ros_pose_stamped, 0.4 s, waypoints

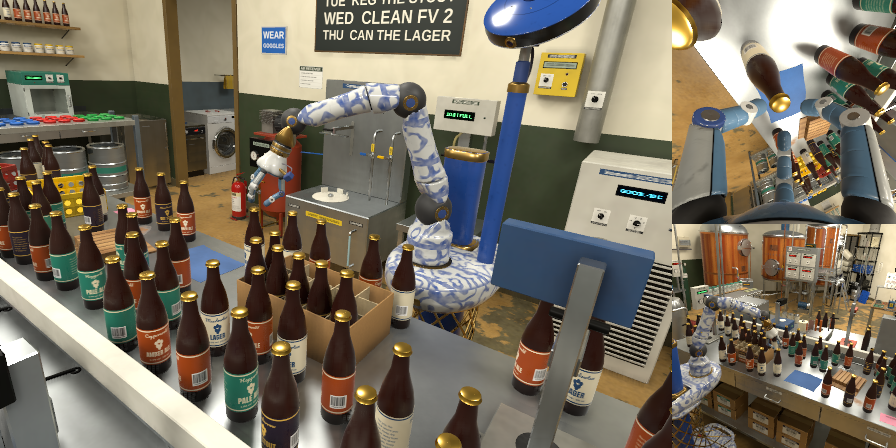R 402 -414 258, 30 -29 -91, 65 -64 42, 44, tips 0 -31 145, 26 15 145, -25 15 145. Base. Camera 1250 480 632, -77 -54 -34, -59 80 5
pose: {position: {x: 0.4020, y: -0.4143, z: 0.2580}, orientation: {x: 0.901, y: 0.377, z: 0.083, w: 0.197}}
gripper: {position: 0.0436}
thumb: {thumb_x: 0.0000, thumb_y: -0.0307, thumb_z: 0.1454}
index: {index_x: 0.0256, index_y: 0.0151, index_z: 0.1449}
middle: {middle_x: -0.0250, middle_y: 0.0147, middle_z: 0.1451}
base: {forward: 0.0000, left: 0.0000, turn_left: 0.000}

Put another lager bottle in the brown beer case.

pose: {position: {x: 0.4075, y: -0.4157, z: 0.2138}, orientation: {x: 0.901, y: 0.378, z: 0.083, w: 0.197}}
gripper: {position: 0.0473}
thumb: {thumb_x: 0.0000, thumb_y: -0.0316, thumb_z: 0.1469}
index: {index_x: 0.0280, index_y: 0.0160, index_z: 0.1470}
middle: {middle_x: -0.0276, middle_y: 0.0157, middle_z: 0.1472}
base: {forward: 0.0000, left: 0.0001, turn_left: 0.000}
